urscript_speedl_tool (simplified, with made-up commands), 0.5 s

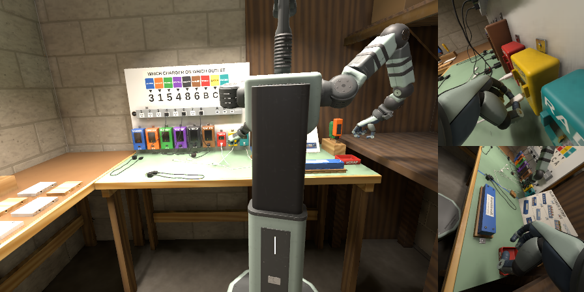R 694 274 1056, 0 100 0, -74 0 68, 14, tips 14 21 90, 14 58 91, 5 37 62, -9 33 55. L 77 388 1492, -3 86 50, 100 3 2, 4, tips 17 -27 91, 16 -47 91, 6 -38 52, -8 -36 47. Base. Camera 447, -1 25 97, 100 5 0

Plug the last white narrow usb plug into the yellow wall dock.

right: speedl(in_tool([0.000, 0.000, 0.000, 0.00, 0.00, 0.00]), a=5)
right: rq_move(210)
right: set_thumb([0.000, 0.000, 0.000])
right: set_index([0.000, 0.000, 0.000])
right: set_middle([0.000, 0.000, 0.000])
right: set_ring([0.000, 0.000, 0.000])
left: speedl(in_tool([0.001, 0.004, 0.000, -0.06, 0.00, 0.08]), a=5)
left: rq_move(254)
left: set_thumb([-0.001, 0.009, 0.011])
left: set_index([-0.002, -0.009, 0.011])
left: set_middle([0.000, 0.000, 0.000])
left: set_ring([0.000, -0.002, -0.002])
set_base([0.000, 0.000, 0.000])
